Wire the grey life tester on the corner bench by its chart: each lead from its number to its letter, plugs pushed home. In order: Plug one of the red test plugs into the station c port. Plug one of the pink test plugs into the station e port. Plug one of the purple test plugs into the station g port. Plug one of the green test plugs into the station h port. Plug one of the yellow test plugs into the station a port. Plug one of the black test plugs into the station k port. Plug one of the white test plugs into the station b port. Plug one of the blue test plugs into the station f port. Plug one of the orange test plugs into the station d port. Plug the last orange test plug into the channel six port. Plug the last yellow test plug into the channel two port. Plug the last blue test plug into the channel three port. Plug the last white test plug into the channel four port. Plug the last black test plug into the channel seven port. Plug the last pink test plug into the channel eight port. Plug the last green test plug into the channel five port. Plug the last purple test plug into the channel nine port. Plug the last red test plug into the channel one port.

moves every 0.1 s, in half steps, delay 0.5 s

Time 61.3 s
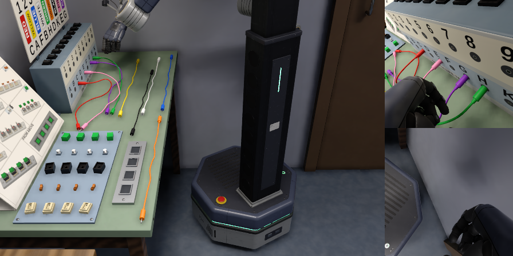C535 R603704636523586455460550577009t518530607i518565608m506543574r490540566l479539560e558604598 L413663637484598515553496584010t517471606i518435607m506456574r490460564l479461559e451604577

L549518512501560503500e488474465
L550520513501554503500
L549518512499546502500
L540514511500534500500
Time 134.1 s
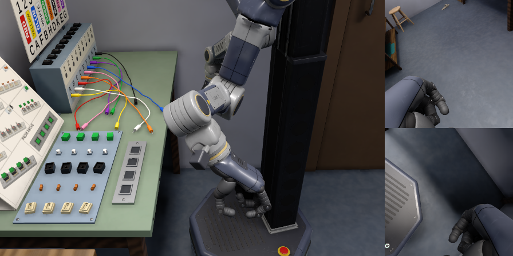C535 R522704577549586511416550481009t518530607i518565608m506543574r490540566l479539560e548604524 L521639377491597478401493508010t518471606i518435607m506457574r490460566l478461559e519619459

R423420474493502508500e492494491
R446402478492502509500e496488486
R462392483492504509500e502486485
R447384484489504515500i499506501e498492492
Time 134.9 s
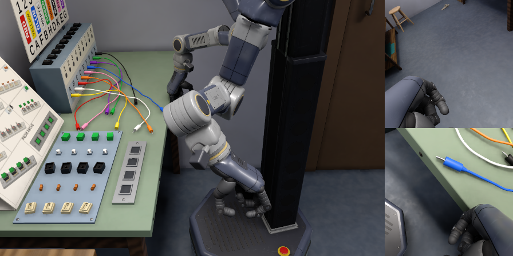C535 R490682566542591506412542480007t518530607i518561607m506543574r490540566l479539560e544603520 L521639377491597478401493508010t518471606i518435607m506457574r490460566l478461559e519619459

R410474449483498522500e490534538
R429504430481490521500
R455532414481484521500
R483550409486480517500
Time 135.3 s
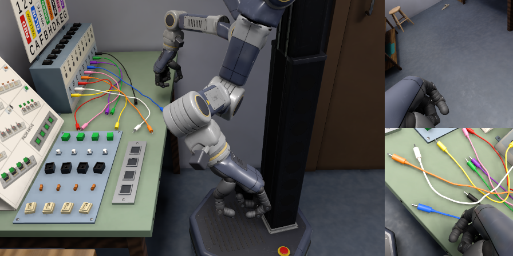C535 R476661560532595498407531479009t518530607i518565608m506543574r490540566l479539560e540604521 L521639377491597478401493508010t518471606i518435607m506457574r490460566l478461559e519619459

R504556412490480513500e531486495
R512552422492482509500e527484493
R513542434493486508500e521490496
R509528448494490506500e514494499
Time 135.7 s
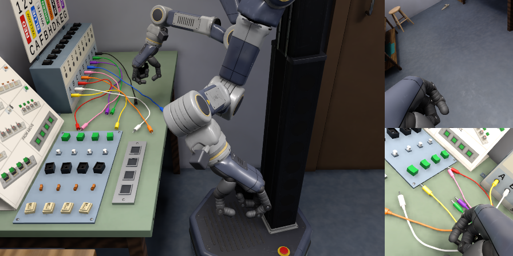C535 R458658546517598486405513472009t518530607i518565608m506543574r490540566l479539560e540609526 L521639377491597478401493508010t518471606i518435607m506457574r490460566l478461559e519619459

R507518463
R504508481499498502500
hold
hold
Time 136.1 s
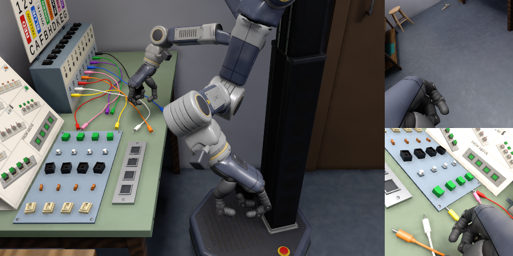C535 R458669528511598481409503458009t518530607i518565608m506543574r490540566l479539560e546606525 L521639377491597478401493508010t518471606i518435607m506457574r490460566l478461559e519619459

hold
hold
hold
hold
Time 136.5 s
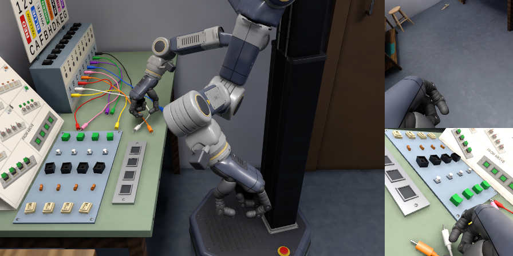C535 R459672521510597480411500455009t518530607i518565608m506543574r490540566l479539560e547605525 L521639377491597478401493508010t518471606i518435607m506457574r490460566l478461559e519619459

hold
R505508496
R508520486500504500500
R510530478
R511532476500504500500
R509530484499504502500
R507528492e498498496
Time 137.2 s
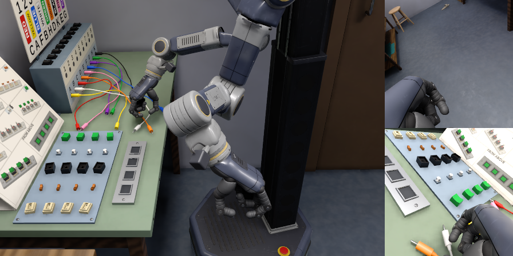C535 R459673520510597480411500455009t518530607i518565608m506543574r490540566l479539560e547605525 L521639377491597478401493508010t518471606i518435607m506457574r490460566l478461559e519619459

R504524498500502500500e494502499
R501522498e494506503
hold
R501504503
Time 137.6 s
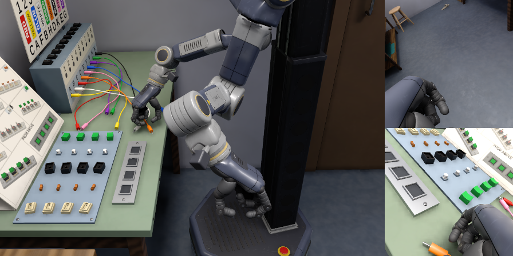C535 R461680515509597480409500458009t518530607i518565608m506543574r490540566l479539560e549604524 L521639377491597478401493508010t518471606i518435607m506457574r490460566l478461559e519619459

R501502503
hold
Rt499504500i500496500
Rt499505500i500495500
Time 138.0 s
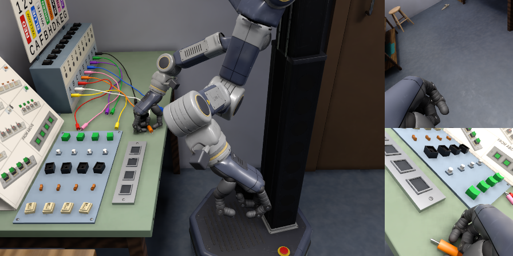C535 R461684515509597480409500458009t518530606i518565608m506543574r490540566l479539560e548605524 L521639377491597478401493508010t518471606i518435607m506457574r490460566l478461559e519619459

hold
Ri501495500
Ri501495500
Rt500499500i500498500
Rt500503498i500496498m500500499r500500499l500500499
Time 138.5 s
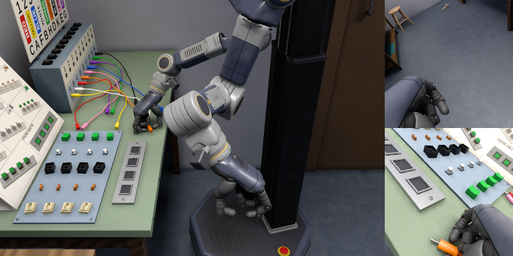C535 R461684515509597480409500459007t518531606i518563608m506543574r490540566l479539560e548605524 L521639377491597478401493508010t518471606i518435607m506457574r490460566l478461559e519619459

Rt501509495i501491494m500500497r500500497l500500497
Rt502514493i503488492m500500497l501500497
Rt501511495i502490495m500500497r500500497
R502498501t501507498i500493498m500500497r500500497l501501498
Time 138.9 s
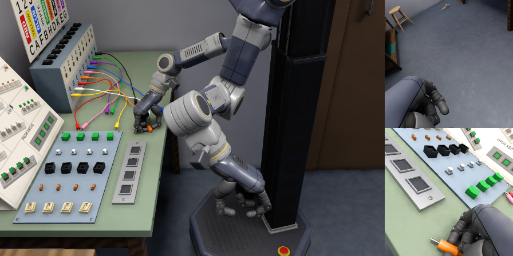C535 R461684515509597480409500459002t518534606i519559608m506543574r490540566l479539560e548605524 L521639377491597478401493508010t518471606i518435607m506457574r490460566l478461559e519619459

R501484503t501504499i497495498m500500497r500500497l501500498
R500472504500502500500t502505498m500500497r500500497l500500498
R494466515500508500500i501494497m500500497r500500497l500500498
R488468530498516499500m500500497l500500498
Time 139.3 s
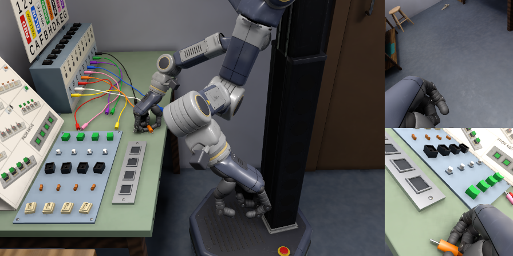C535 R461684515509597480409500458000t517535605i522557606m506543571r490540563l479539557e548605524 L521639377491597478401493508010t518471606i518435607m506457574r490460566l478461559e519619459

R476470551499528497500e481482473
R466470568501540498500m500501498r499501498l500501498e468478463
R459468585502550497500e456478461
R455466594500554496500e453490473
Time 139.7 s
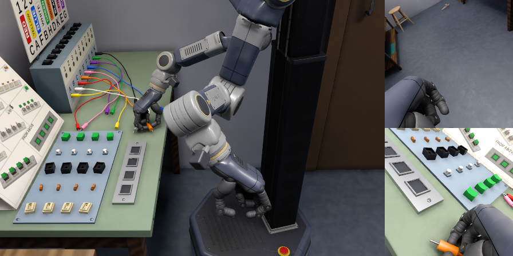C535 R461680515509598480409500460001t518535606i518558607m506543567r491540560l479539554e549603523 L521639377491597478401493508010t518471606i518435607m506457574r490460566l478461559e519619459

R452464597500556496500m500501499r500502499l500501499e463510497
R451464599500558496500e471526518
R451464599499558497500e470534529
R451466599499558497500e462538534
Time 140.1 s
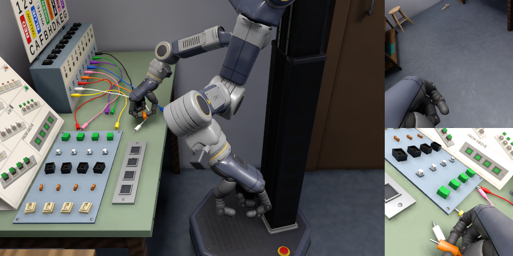C535 R454674527505597478401501483001t518535606i519558607m506544564r490540558l479540552e542599516 L521639377491597478401493508010t518471606i518435607m506457574r490460566l478461559e519619459

R451466599499558497500e457544542
R455466592498554496500e455546550
R469476563498538499500e470534545
R486488533500520500500e488520530
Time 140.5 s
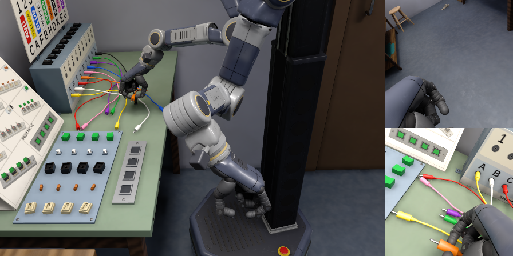C535 R443666548499597477403505525001t518535606i519558607m506545563r490542556l478541551e535604518 L521639377491597478401493508010t518471606i518435607m506457574r490460566l478461559e519619459

R493494517500512500500e496518528
R494494515498510499500e500522537
R494494515499508502500e504524546
R493494517499508502500e505526556
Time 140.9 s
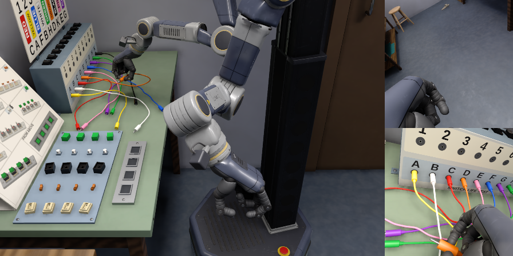C535 R433659568493597478421508561001t518535606i519558607m506545563r490542556l478541551e526612528 L521639377491597478401493508010t518471606i518435607m506457574r490460566l478461559e519619459

R493494517498508499500e504528566
R505506515498508496500e517534599
R512510516498508496500e522536655
R492492518500510500500r500501499e497524683
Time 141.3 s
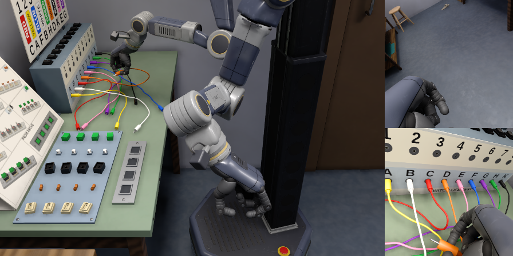C535 R431658572491597478427508568001t518535606i519558607m506545563r490542556l478541551e527617536 L521639377491597478401493508010t518471606i518435607m506457574r490460566l478461559e519619459

R479478520501510503500t500507497i501492496e473506636
R483484518499510502500t501509496i502491495
R483488534498520499500t501508496i502492496m500500499
R468476565497540498500t501506497i501494497
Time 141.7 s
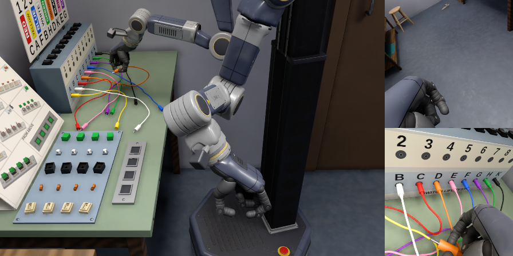C535 R431658575491597478432510572001t518535606i519558607m506545563r490542556l478541551e530624558 L521639377491597478401493508010t518471606i518435607m506457574r490460566l478461559e519619459

R456466590497554498500
R449462598497556498500t501508497i501492496
R453464591496554500500t501510496i501491495
R460468578496548500500t502511495i502489494
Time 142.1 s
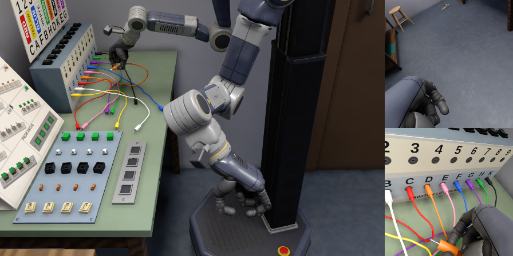C535 R427656579489597479438510578001t518535606i519557607m506545563r490543556l478541551e524624581 L521639377491597478401493508010t518471606i518435607m506457574r490460566l478461559e519619459

R464482563498540499500t501507497i501493497
R463500545498530499500t501505497i501494497
R464516528500520500500
R470524513499512502500
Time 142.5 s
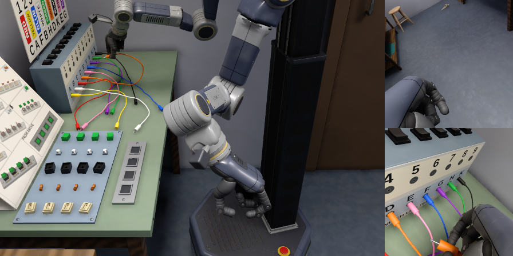C535 R417649598483597483472512595001t518535606i519557607m506545562r490543556l478541551e506617598 L521639377491597478401493508010t518471606i518435607m506457574r490460566l478461559e519619459

R482520503499506502500t501506498
hold
hold
hold
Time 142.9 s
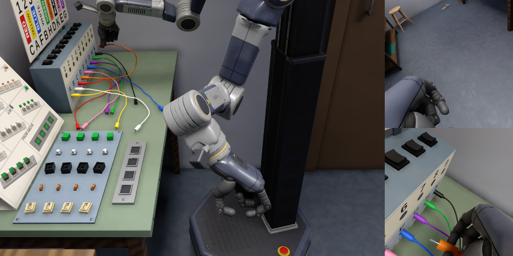C535 R408647610479597486499514599001t518535606i518557608m506545562r490543556l478541551e494611601 L521639377491597478401493508010t518471606i518435607m506457574r490460566l478461559e519619459

hold
R502500501
hold
R496500502501502503500
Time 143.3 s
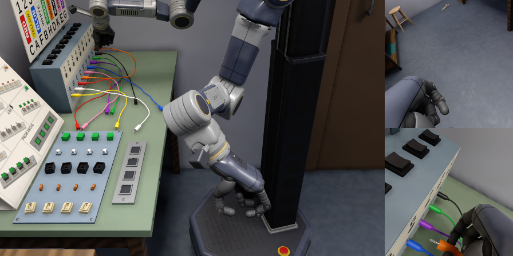C535 R404650611478597486503515599002t518534606i518557608m506545562r490543556l478541551e492611601 L521639377491597478401493508010t518471606i518435607m506457574r490460566l478461559e519619459

R491500504501504505500
R485500503
R480498503
R481498501e480484507
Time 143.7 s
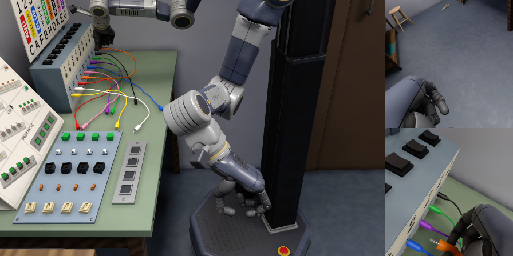C535 R404650611478597486503515599002t518534606i518557608m506545562r490543556l478541551e492611601 L521639377491597478401493508010t518471606i518435607m506457574r490460566l478461559e519619459

R484500500
R486498501
R488498500499504502500
R487498499500506500500
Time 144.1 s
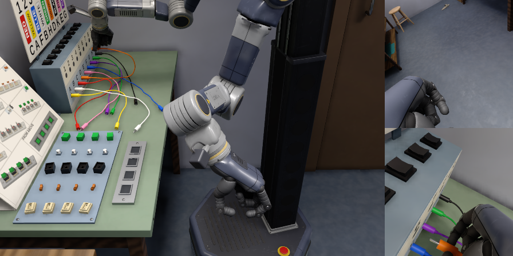C535 R401650612476596487504514599002t518534606i518557608m506545562r490543556l478541551e490609600 L521639377491597478401493508010t518471606i518435607m506457574r490460566l478461559e519619459

R487498499500506500500
R493498501500504500500
R497498501500502500500t501507497
Rt502508496i502492496
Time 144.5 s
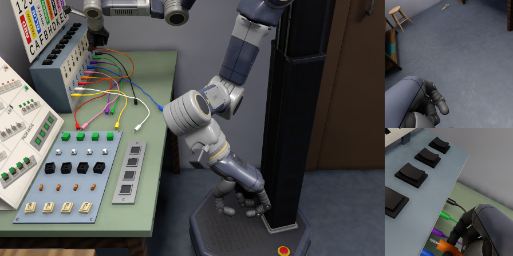C535 R397650612475596487506514599002t518534606i518557608m506545562r490543556l478541551e487607601 L521639377491597478401493508010t518471606i518435607m506457574r490460566l478461559e519619459

Rt502510495i502491495
Rt502514493i502487492m500500501
R497498501500502500500t503521487i503481486r500500501l500500501
R495498501500504500500t504524484i504478482
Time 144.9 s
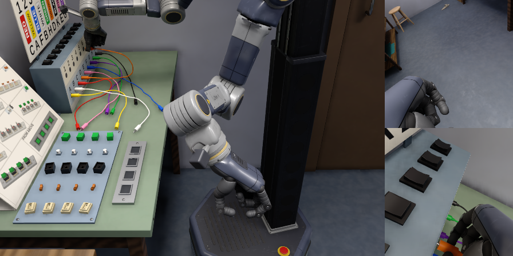C535 R395650612475596488509514599001t517534606i518557608m506545562r490543556l478541551e484605600 L521639377491597478401493508010t518471606i518435607m506457574r490460566l478461559e519619459

R492498498500504500500i503476482
R491496500500506500500r499500499
R490496501500506500500t506523485i505477483l500500499
R488496500500506500500
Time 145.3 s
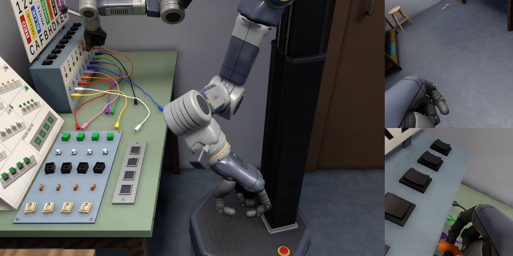C535 R395651612475596488510514598000t517536605i521557607m506545563r490543556l478541551e483605600 L521639377491597478401493508010t518471606i518435607m506457574r490460566l478461559e519619459

R486498501501508498500
R481498501501510498500
R477496501500510500500
R474496501500508500500
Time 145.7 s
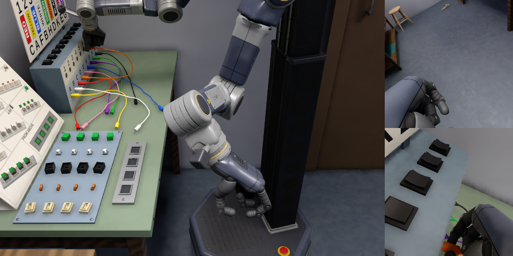C535 R394650612475596489514515598000t515537605i519557607m506545563r490543556l478542551e481604600 L521639377491597478401493508010t518471606i518435607m506457574r490460566l478461559e519619459

hold
hold
hold
R495498504t504512494i502487493
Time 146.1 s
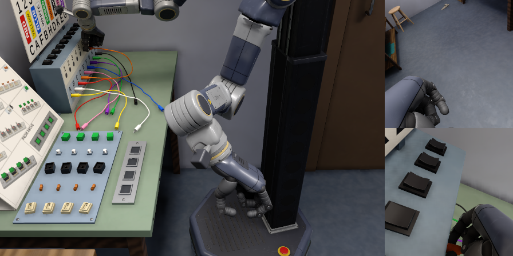C535 R393650612476597491522514597000t514537604i519557607m506545563r489543556l478542551e477601598 L521639377491597478401493508010t518471606i518435607m506457574r490460566l478461559e519619459

R505498503500500500500t500501500i500499500
R507500504t500499500i500501500
R508498502t499497500i498502499
R515486502t500496500i499503499
